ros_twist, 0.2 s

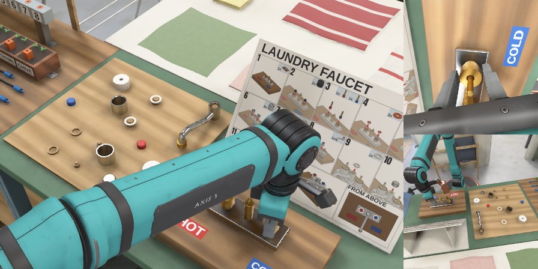R 527 -203 88, 0 0 -100, -98 -18 0, 38. Camera 4 -327 873, 61 32 -72, 47 -88 0

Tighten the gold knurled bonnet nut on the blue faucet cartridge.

twist: {linear: {x: 0.002, y: 0.001, z: 0.000}, angular: {x: -0.02, y: -0.01, z: 0.03}}
gripper: {position: 0.000}
